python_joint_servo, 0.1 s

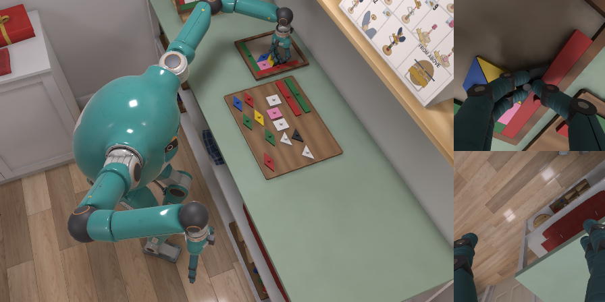R joints 37 124 8 91 -56 104 106, 407 -452 247, 0 0 -100, 0 100 0, 126, tips 0 -75 146, 12 74 147, -12 74 147. L joints 113 110 -96 85 -73 81 -27, 442 584 39, 0 0 -100, 91 -41 0, 2, tips 0 11 145, 12 -7 147, -12 -9 146. Torso joints 373. Base. Camera 620 -884 1443, -16 54 -82, 96 26 -1
right.servo_j([0.644, 2.172, 0.134, 1.595, -0.982, 1.809, 1.846])
right.gripper.move(0.126)
right.move_thumb(0.000, -0.075, 0.146)
right.move_index(0.012, 0.074, 0.147)
right.move_middle(-0.012, 0.074, 0.147)
left.servo_j([1.964, 1.918, -1.673, 1.484, -1.280, 1.405, -0.470])
left.gripper.move(0.002)
left.move_thumb(0.000, 0.011, 0.145)
left.move_index(0.012, -0.007, 0.147)
left.move_middle(-0.012, -0.009, 0.146)
torso.move(0.373)
base.move(0.000, 0.000, 0.000)

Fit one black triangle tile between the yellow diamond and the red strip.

left.servo_j([1.955, 1.920, -1.677, 1.499, -1.280, 1.388, -0.461])
left.gripper.move(0.000)
left.move_thumb(0.000, 0.010, 0.145)
left.move_index(0.012, -0.006, 0.146)
left.move_middle(-0.012, -0.008, 0.146)
